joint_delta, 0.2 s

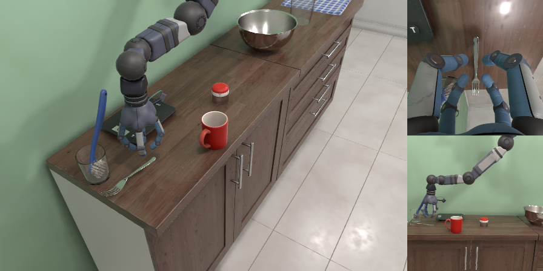R joints 8 38 55 -41 -89 -10, 505 -24 75, 7 0 -100, 74 67 5, 37, tips 0 -27 146, 26 0 146, 0 27 146, -26 0 146. Torso joints 684. Base. Camera 981 545 735, -60 -45 -66, -57 82 -4

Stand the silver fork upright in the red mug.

R499499502508498493501t500500500i500500500m500500500r500500500 B500500500
